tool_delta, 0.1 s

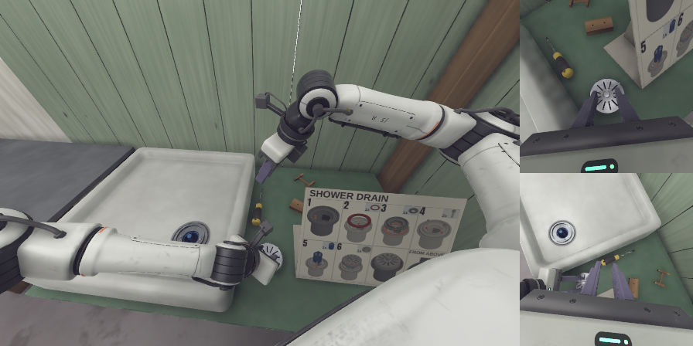R 13 335 362, -31 92 24, 61 0 79, 26. L 21 554 235, 30 85 42, 81 0 -59, 41. Base. Head -25 42. Camera 622, 0 67 74, 100 0 0

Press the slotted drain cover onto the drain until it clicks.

R500500500 L498499517500500500491 B500500500 E501500
